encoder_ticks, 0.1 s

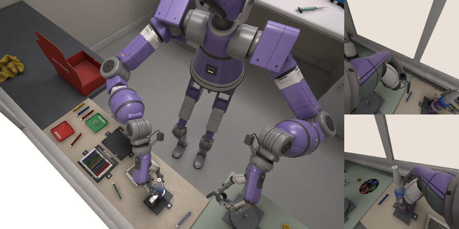R joints 77 32 -69 94 44 -45 78, 577 22 964, 1 63 -78, 100 -2 0, 17, tips 14 26 124, 17 70 125, 6 45 63, -10 43 56. L joints 50 55 -21 122 41 -71 87, 540 224 1078, 36 -55 -75, -84 -54 -1, 20, tips 15 -29 124, 21 -64 125, 4 -64 125, -12 -60 122. Torso joints 477. Base. Camera 751 128 1737, -51 -22 -83, -45 89 4
2923,2410,1266,3115,2545,1536,2933,17,14,26,124,17,70,125,6,45,63,-10,43,56,2614,2675,1812,3435,2517,1245,3043,20,15,-29,124,21,-64,125,4,-64,125,-12,-60,122,477,0,0,2048

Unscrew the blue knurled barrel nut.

2987,2410,1212,3012,2854,1620,2599,4,15,26,124,15,69,125,6,45,62,-10,43,56,2614,2675,1812,3435,2518,1245,3043,5,16,-39,122,20,-57,123,4,-62,124,-12,-60,122,477,0,0,2048
